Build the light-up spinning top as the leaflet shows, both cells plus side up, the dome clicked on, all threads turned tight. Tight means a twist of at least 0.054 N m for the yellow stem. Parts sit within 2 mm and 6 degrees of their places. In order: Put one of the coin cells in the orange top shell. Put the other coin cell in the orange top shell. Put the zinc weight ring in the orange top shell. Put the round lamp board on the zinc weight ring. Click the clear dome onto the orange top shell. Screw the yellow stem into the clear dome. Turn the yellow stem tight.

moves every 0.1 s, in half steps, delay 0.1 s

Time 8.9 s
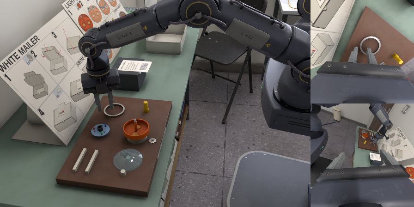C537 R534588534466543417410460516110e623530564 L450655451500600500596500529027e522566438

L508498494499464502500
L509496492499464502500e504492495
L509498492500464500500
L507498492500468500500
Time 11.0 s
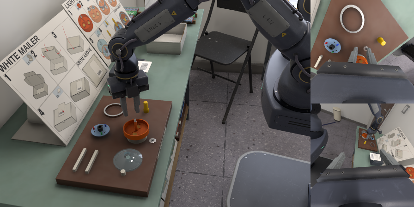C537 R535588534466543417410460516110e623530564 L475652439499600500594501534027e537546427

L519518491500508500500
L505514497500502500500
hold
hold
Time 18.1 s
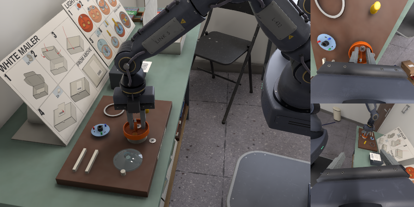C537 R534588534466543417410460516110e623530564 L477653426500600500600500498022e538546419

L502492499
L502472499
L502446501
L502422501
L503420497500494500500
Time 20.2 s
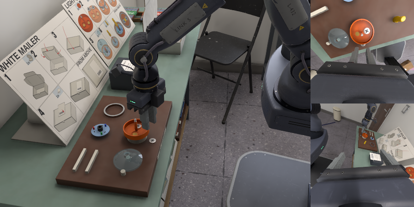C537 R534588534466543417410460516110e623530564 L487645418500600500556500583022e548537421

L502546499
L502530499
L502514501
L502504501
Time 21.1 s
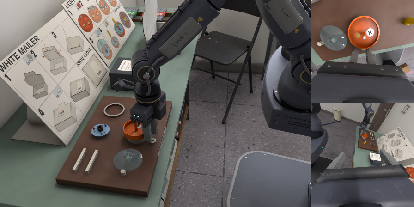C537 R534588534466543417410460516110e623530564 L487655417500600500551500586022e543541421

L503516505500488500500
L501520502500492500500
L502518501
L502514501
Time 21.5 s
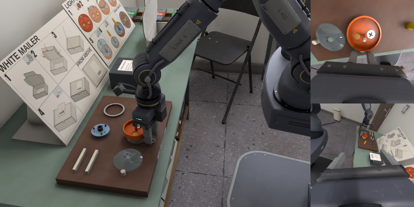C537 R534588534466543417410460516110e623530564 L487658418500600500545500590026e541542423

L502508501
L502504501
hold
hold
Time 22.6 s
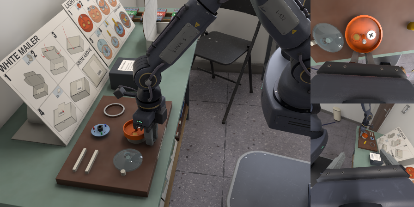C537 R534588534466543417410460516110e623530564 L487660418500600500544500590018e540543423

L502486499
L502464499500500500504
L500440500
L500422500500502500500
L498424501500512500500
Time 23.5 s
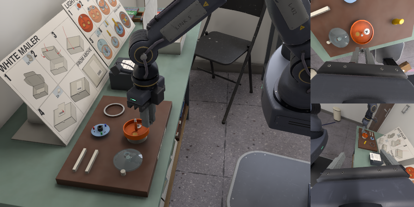C537 R534588534466543417410460516110e623530564 L486643418499600500558500582018e549536421

L489500503500540500500
L489504501500538500500
L489504503500538500500
L489506501500540500500
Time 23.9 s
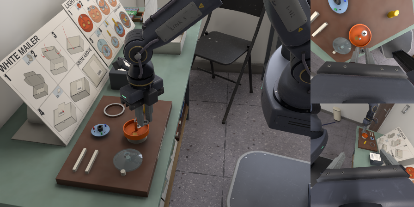C537 R534588534466543417410460516110e623530564 L483643419500600500580500560018e546538420

L489506501500540500500
L489506501500540500500
L489506501500538500500
L489508503500538500500
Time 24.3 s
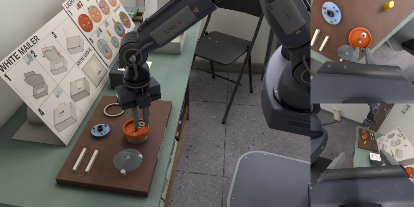C537 R534588534466543417410460516110e623530564 L480644419500600500594500535018e544540419

L489508501500538500500
L489506503502540501500
L489506501502540501500e488512484
L489506501500538500500e488514486
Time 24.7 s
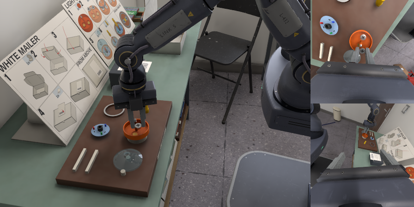C537 R534588534466543417410460516110e623530564 L478646420500600500599500511018e542542418

L491506501500532500500
L493506502500526500500
L496508499499516502500
L500508500499508502500
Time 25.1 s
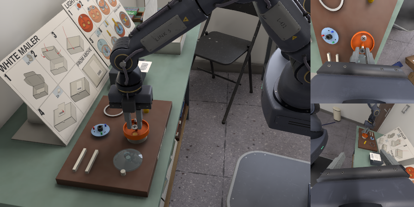C537 R534588534466543417410460516110e623530564 L476648420500600500599500487018e540545415

L502504501500504500500
hold
hold
hold
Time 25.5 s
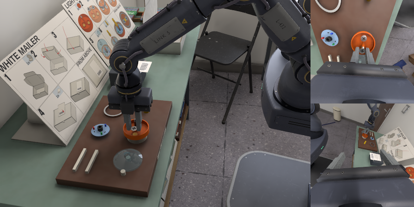C537 R534588534466543417410460516110e623530564 L475649420500600500599500483018e540545415

hold
L502502501
L501504502
L504508501
L502508501
L502508499
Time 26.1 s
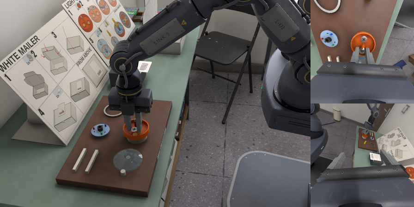C537 R534588534466543417410460516110e623530564 L476651420500600500599500483018e539546415

L502508501
L502508501
L502508501
L502508499
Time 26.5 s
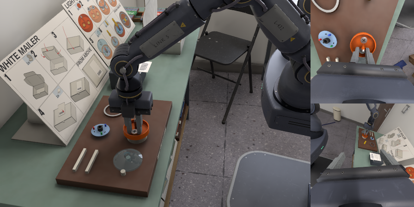C537 R534588534466543417410460516110e623530564 L475653420500600500599500483018e538547416

L502508499
L502506501
L502498501
hold
hold
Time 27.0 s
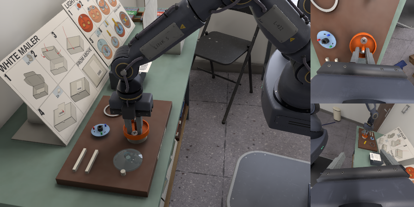C537 R534588534466543417410460516110e623530564 L476654420500600500599500483018e538547416

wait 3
L502498501500500500510
L502498501499500502505
hold
L502498499500500500500
hold
hold
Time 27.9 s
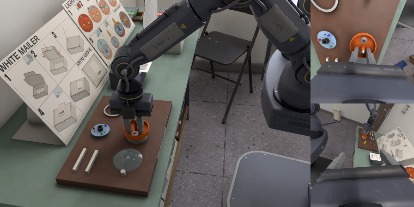C537 R534588534466543417410460516110e623530564 L476653420500600500599500483023e538547416

hold
L502486501
L502464501
L500440500
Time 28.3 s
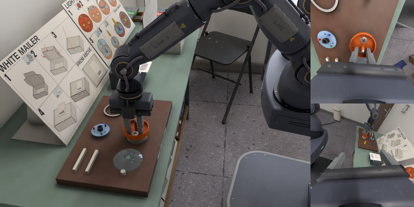C537 R534588534466543417410460516110e623530564 L476651420500600500599500483023e539546416

L500422500
L494426513500494500500
L484446531500486500500
L473482553500476500500
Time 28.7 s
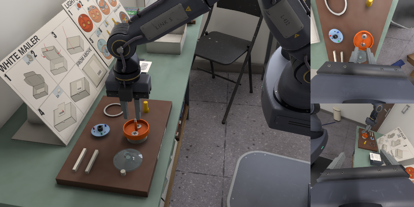C537 R535588534466543417410460516110e623530564 L474637423500600500599500488023e543542417

L464514569500468500500
L460532576500464500500
L458536577500462500500
L458536577500462500500
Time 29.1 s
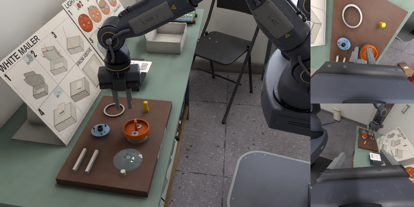C537 R534588534466543417410460516110e623530564 L466642438500600500599500513023e535548427

L458536577499464502500
L461534572499466502500
L466532563499470502500
L476528543500478500500
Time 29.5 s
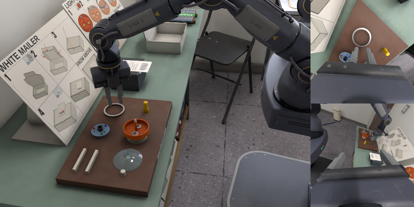C537 R534588534466543417410460516110e623530564 L458648451500600500594500534023e529555435

L489526522
L499518504
L502508501501500502500
hold
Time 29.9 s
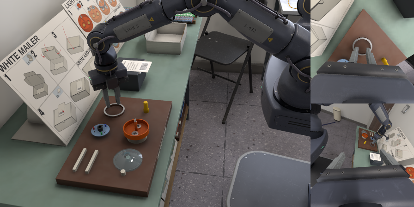C537 R534588534466543417410460516110e624530564 L456653455500600500591500541023e525561440

hold
hold
L501506498500500500503
L502514499
L502522499
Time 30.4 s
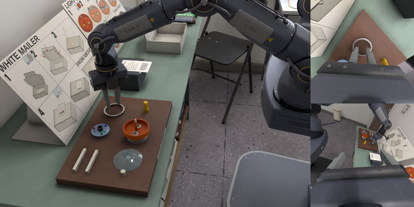C537 R534588534466543417410460516110e623530564 L456654455500600500591500541023e525561440

L502524501
L502522499
L502514499
L502508499
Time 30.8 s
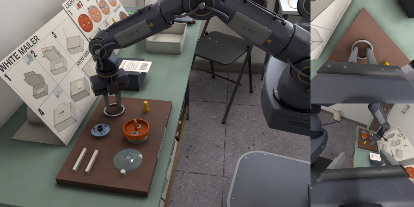C537 R534588534466543417410460516110e623530564 L456659455500600500591500541026e524563440

L502504501
hold
hold
hold
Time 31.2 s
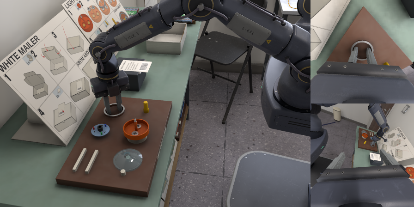C537 R534588534466543417410460516110e623530564 L456660455500600500591500541026e523564441

L501498498500500500514
hold
L502500499
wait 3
L502486501
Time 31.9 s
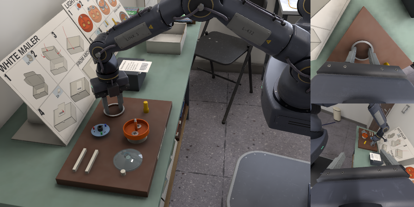C537 R534588534466543417410460516110e623530564 L456660455500600500591500541037e523564441

L502466501
L507446490500504500500
L520436470500510500500e524458470
L535438448500518500500
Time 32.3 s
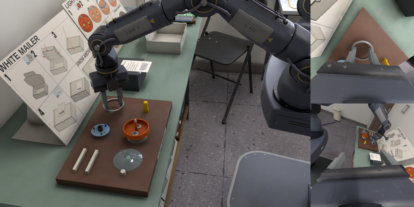C537 R534588534466543417410460516110e624530564 L457653454500600500592500539037e525561440

L547450429500524500500
L556464419501526498500
L558466413501528498500
L557470415500528500500
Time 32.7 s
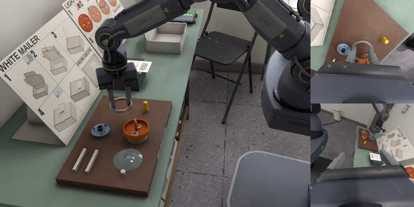C537 R534588534466543417410460516110e623530564 L466644439500600500597500523037e533549429

L557476417500528500500
L545498434500522500500
L526530464500512500500
L510548488
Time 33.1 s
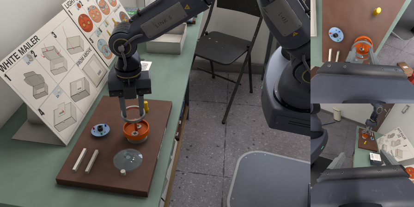C537 R535588534466543417410460516110e623530564 L476641424500600500600500506037e543541419

L503542497
L502524499
L502508501500500500500
hold
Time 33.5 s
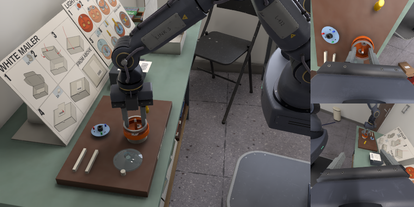C537 R534588534466543417410460516110e623530564 L476649423500600500600500505037e540544419

L502498501
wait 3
L502500501
L503504503
L503508503
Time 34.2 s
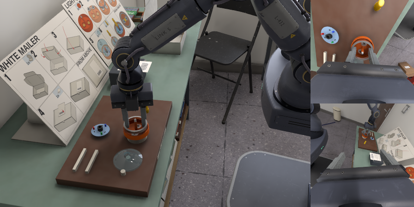C537 R534588534466543417410460516110e623530564 L476650424500600500600500505037e539544419

L502510501
L502510501
L502508501
L502508501
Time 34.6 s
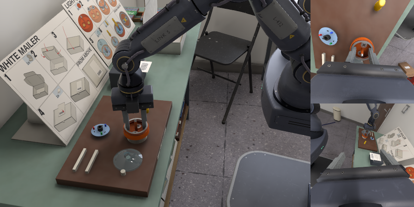C537 R534588534466543417410460516110e623530564 L476652424500600500600500505037e538545419

L502508499
L502508499
L502508501
L502508501
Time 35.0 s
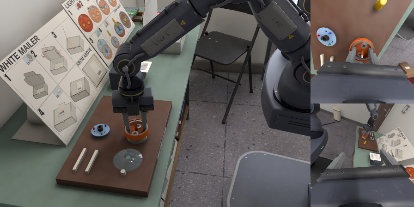C537 R534588534466543417410460516110e623530564 L476654424500600500600500505037e538546419

hold
L502498501
hold
hold
